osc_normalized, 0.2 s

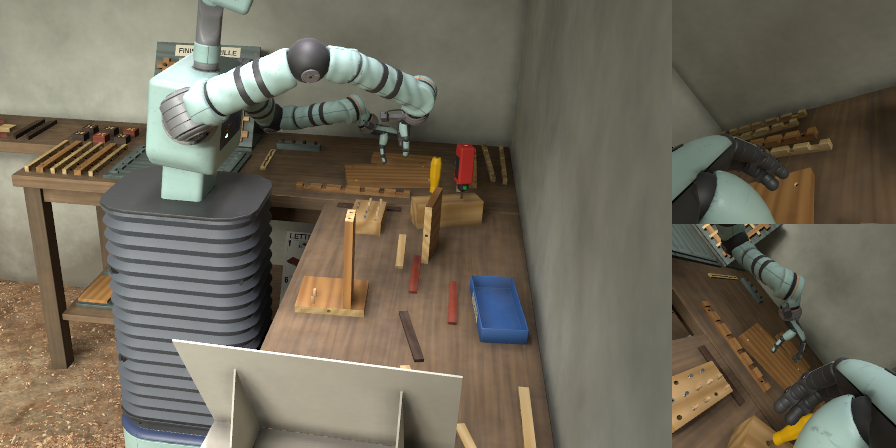R 537 18 283, -2 12 -99, -17 98 12, 45, tips 13 10 104, 18 68 106, 4 68 105. L 490 419 121, 31 -13 -94, -75 -64 -16, 68, tips 13 1 105, 18 -80 105, 4 -80 106. Base. Camera 634 -1811 893, -13 90 -41, 99 15 2

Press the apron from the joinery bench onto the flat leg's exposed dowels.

[0.000, 0.000, 0.000, 0.000, 0.000, 0.000, -0.10, 0.000, 0.000, 0.000, 0.000, 0.000, 0.000, 0.000, 0.000, 0.000, 0.009, 0.281, -0.054, -0.051, -0.011, 0.219, -1.00, 0.000, 0.007, -0.002, 0.000, -0.008, 0.000, -0.003, -0.008, 0.000, 0.000, 0.000, 0.000]
